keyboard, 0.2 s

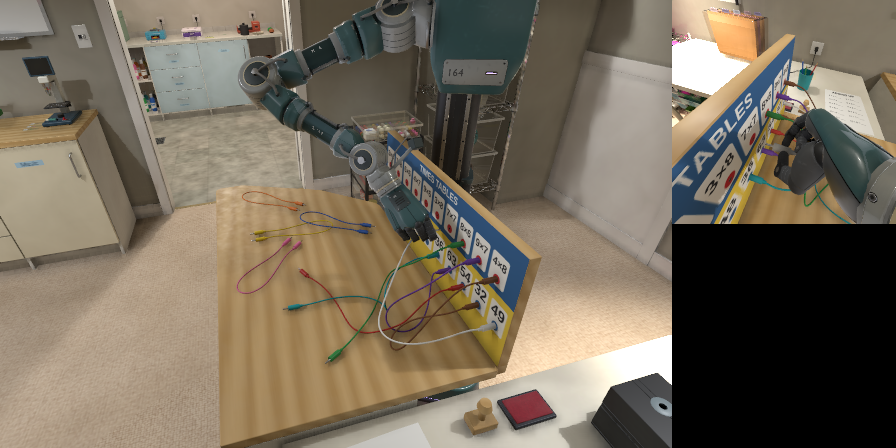R 191 513 722, 48 87 13, 25 1 -97, 1, tips 17 35 106, 19 56 108, 7 45 64, -10 43 56, -22 42 51. Base. Camera 689, -2 55 84, 100 4 0

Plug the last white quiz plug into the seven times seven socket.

> d5 f1 w2 x1
